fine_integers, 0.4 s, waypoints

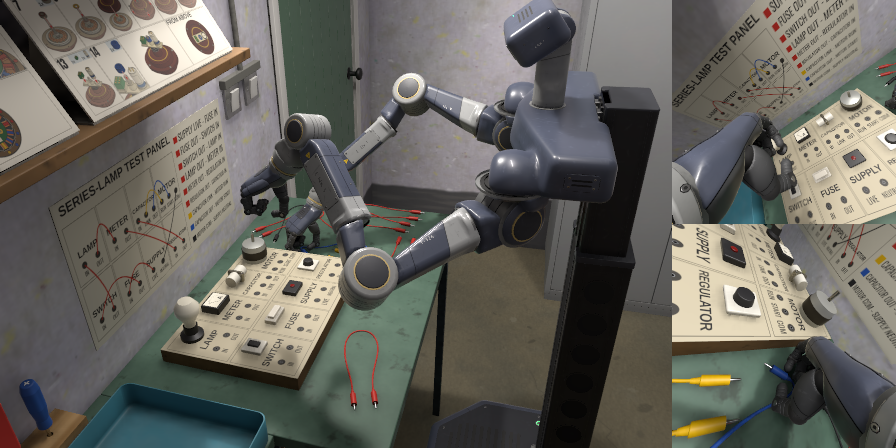R 622 -75 -1, 0 1 -100, 67 74 1, 9, tips 17 30 106, 18 64 107, 6 44 75, -10 40 66, -21 39 60. L 569 228 283, 0 0 -100, -100 0 0, 10, tips 18 -30 106, 18 -65 107, 6 -43 75, -10 -40 66, -22 -39 60. Base. Camera 78 1194 874, 29 -82 -50, -95 -30 -5
62240,-7526,-136,-11294,-29308,-92,945,1723,2953,10613,1776,6444,10748,645,4351,7452,-964,4021,6632,-2077,3917,5952,56944,22792,28277,22205,-22190,-26,958,1768,-2952,10635,1782,-6483,10730,629,-4338,7461,-986,-4029,6639,-2151,-3916,5992,0,0,0

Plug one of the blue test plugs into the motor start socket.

62229,-7476,-573,-11299,-29318,-119,949,1715,2946,10614,1767,6457,10754,643,4352,7463,-974,4093,6612,-2131,3951,5803,56854,22808,28336,22219,-22201,-17,935,1714,-2869,10652,1727,-6419,10768,597,-4349,7479,-999,-4024,6587,-2150,-3930,6026,-85,34,-1
